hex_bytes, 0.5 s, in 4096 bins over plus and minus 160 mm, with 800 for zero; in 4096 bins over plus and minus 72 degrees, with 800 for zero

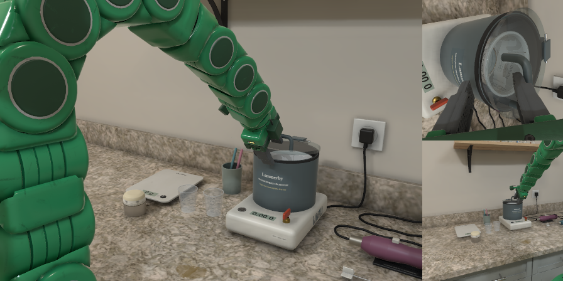R 145 300 897, 38 74 56, 41 -67 61, 52. Camera 521, 0 29 96, 100 1 0

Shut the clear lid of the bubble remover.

80278C83D80080080072C
